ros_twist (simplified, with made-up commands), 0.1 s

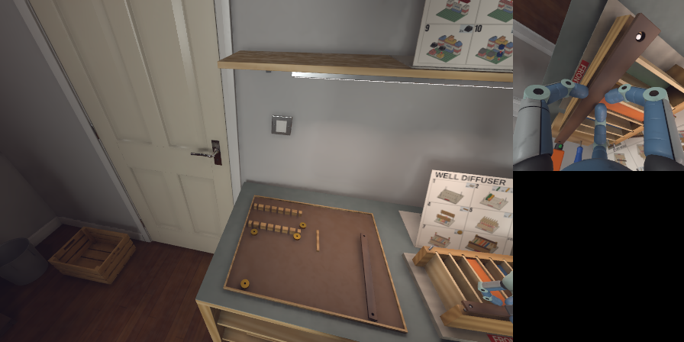R 391 -335 984, 6 -11 -99, 99 9 5, 23, tips 0 -24 133, 13 11 129, -13 11 130. Base. Camera 54 229 1574, 78 18 -60, 22 -98 0

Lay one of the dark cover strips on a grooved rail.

twist: {linear: {x: 0.000, y: -0.001, z: -0.008}, angular: {x: 0.00, y: 0.00, z: 0.00}}
gripper: {position: 0.009}
thumb: {thumb_x: 0.000, thumb_y: 0.000, thumb_z: 0.000}
index: {index_x: 0.000, index_y: 0.000, index_z: 0.000}
middle: {middle_x: 0.000, middle_y: 0.000, middle_z: 0.000}
cmd_vel: {linear: {x: 0.000, y: 0.000}, angular: {z: 0.00}}
